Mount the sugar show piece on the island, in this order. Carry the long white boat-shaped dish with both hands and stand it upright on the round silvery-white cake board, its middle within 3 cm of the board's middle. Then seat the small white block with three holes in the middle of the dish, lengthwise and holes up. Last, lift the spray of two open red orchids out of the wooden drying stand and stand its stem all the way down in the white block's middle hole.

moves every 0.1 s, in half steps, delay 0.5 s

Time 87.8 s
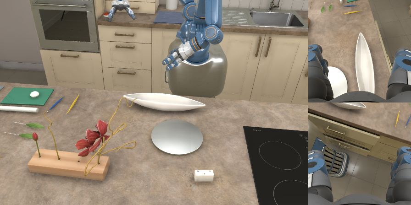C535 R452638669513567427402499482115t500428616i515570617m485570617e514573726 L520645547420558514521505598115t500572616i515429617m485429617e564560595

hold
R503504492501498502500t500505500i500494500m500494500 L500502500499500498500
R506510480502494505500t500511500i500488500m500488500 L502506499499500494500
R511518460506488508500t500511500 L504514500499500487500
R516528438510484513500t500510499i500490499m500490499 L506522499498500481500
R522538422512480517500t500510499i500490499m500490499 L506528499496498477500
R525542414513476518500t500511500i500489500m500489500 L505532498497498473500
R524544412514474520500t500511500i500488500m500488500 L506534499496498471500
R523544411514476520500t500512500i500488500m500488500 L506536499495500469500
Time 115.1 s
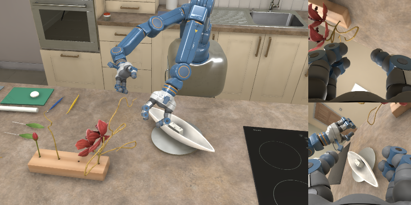C535 R471669532530518406443582498070t500453616i515545617m485545617e499644644 L499674469449563441585549479036t500530616i515472617m485472617e551586554

L466506463471538483500
L477506473480526489500
L487502485488516492500
L494500494494508496500
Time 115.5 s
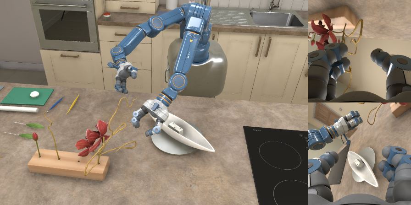C535 R471669532530518406443582498070t500453616i515545617m485545617e499644644 L490676459438557445576524439036t500530616i515472617m485472617e547596546

hold
hold
hold
hold
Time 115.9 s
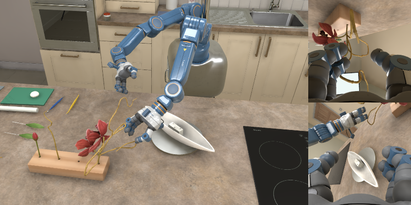C535 R471669532530518406443582498070t500453616i515545617m485545617e499644644 L483678452432555452559502419036t500530616i515472617m485472617e543607541

L490508496
L480518493
L472524493
L470524493
L474520501
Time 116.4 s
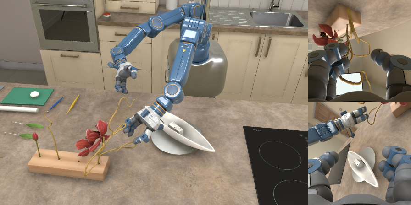C535 R471669532530518406443582498070t500453616i515545617m485545617e499644644 L483678451431554452557500418036t500530616i515472617m485472617e542609541

L482514511500498500500
L489508520500496500500
L493502526500496500500
L495502528500496500500
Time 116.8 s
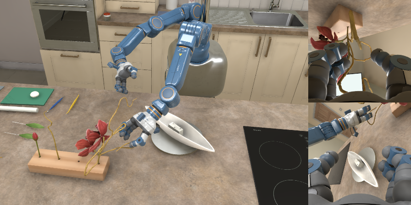C535 R471669532530518406443582498070t500453616i515545617m485545617e499644644 L478682450431555452557500418036t500530616i515472617m485472617e540613540

L493500526500494500500
L491500526500494500500
L489498526500494500500
L487500527500494500500
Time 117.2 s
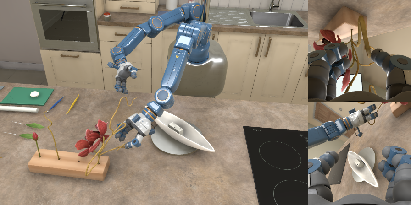C535 R471669532530518406443582498070t500453616i515545617m485545617e499644644 L474685453432555451559500419036t500530616i515472617m485472617e538615540

L485500527500496500500
L485502525500496500500
L483498525500494500500
L481498523500494500500
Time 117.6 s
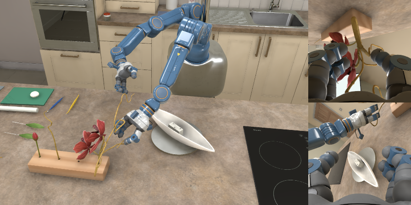C535 R471669532530518406443582498070t500453616i515545617m485545617e499644644 L473685459434555448562500422036t500530616i515472617m485472617e539610541

L481500521500494500500
L483500517500494500500
L485498515
L487500515500496500500
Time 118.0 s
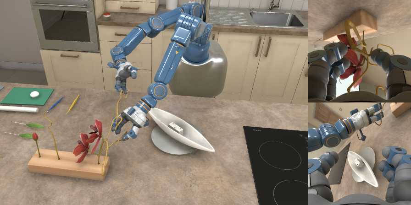C535 R471669532530518406443582498070t500453616i515545617m485545617e499644644 L469685464436554445565500424036t500530616i515472617m485472617e537606543

L487500513500496500500
L486498511500496500500
L488496508
L494490506500498500500
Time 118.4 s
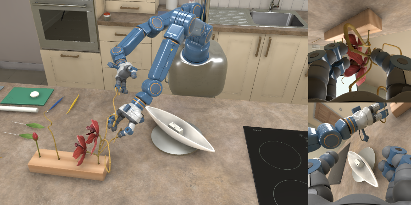C535 R471669532530518406443582498070t500453616i515545617m485545617e499644644 L465685468439554443568500427036t500530616i515472617m485472617e531604547

L500480502t500498500i500502500m500502500
L504474498500504502500t500496500i500504500m500504500
L506472496500508504500m500505500
L510476492502514506500t500496500i500504500e557500474
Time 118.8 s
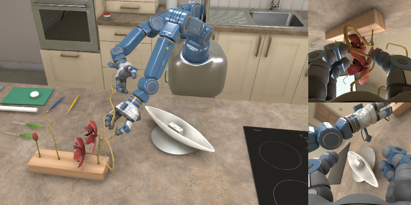C535 R471669532530518406443582498070t500453616i515545617m485545617e499644644 L462685471440554441570500429036t500530616i515472617m485472617e526603550

L508478492502518508500t500499500i500501500m500501500e567510467
L510484492500514506500t500497499i500503499m500503499e553512474
L506490496500510504500t500501500i500500501m500501500
Lt500497499i500502499m500502499
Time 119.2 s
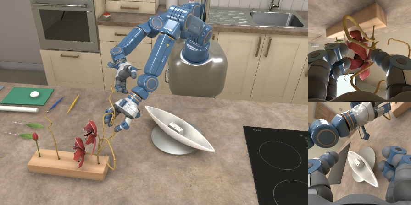C535 R471669532530518406443582497070t500453616i515545617m485545617e499644644 L462681471439554442569501428032t500528616i515473617m485473617e527600551

L500498500t500495499i500504499m500504499
Lt500501500i500501500m500499500
Lt500499500i500502500m500502500
L500500498t500500501i500501501m500501501
